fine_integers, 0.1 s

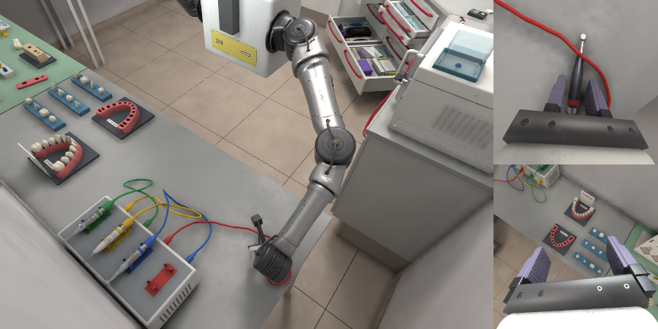R 348 -502 1294, 63 41 -66, 67 -72 19, 94. L 514 470 824, -38 -39 -84, -73 69 0, 34. Base. Camera 828 646 1688, -49 -38 -79, -63 78 1
34779,-50157,129444,-25211,-11055,-12189,9400,51418,47009,82448,10272,-23850,2967,3358,0,0,0

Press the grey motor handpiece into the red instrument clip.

34753,-50167,129438,-25212,-11057,-12187,9400,51315,46962,82118,10283,-23854,2974,3358,12,7,-3
